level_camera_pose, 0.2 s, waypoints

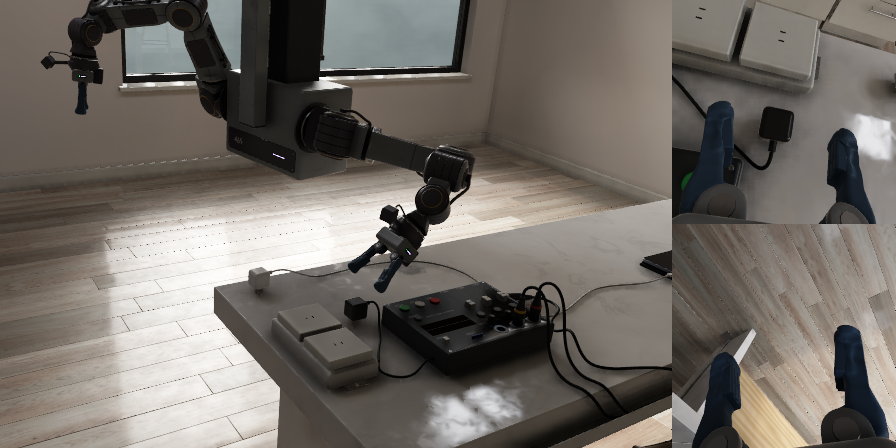R -589 408 1701, -6 99 -11, -26 9 96, 72. L 98 548 1155, -63 67 -38, -52 0 86, 72. Base. Camera 645, 3 37 93, 100 -7 0
R353602675494599489474509596072 L525637539437567462448500586072 B500500500

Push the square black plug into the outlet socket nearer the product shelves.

L521648537436566462449500586054
